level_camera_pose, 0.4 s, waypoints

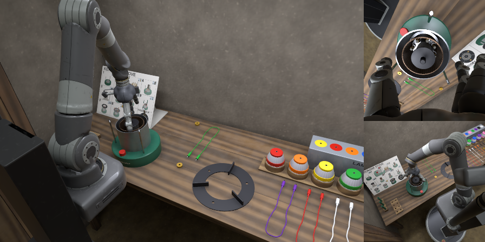R -309 752 1108, 1 100 -3, -11 3 99, 152, tips 0 -95 175, 30 123 159, 0 91 178, -30 120 160. Base. Camera 1764, -5 58 81, 100 8 0
R423688527501600497489503599152t500500500i500500500m500500500r500500500 B500500500

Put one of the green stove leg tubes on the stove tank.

R422686528500600497490503599149t500510501i500502499m500491500r500505496
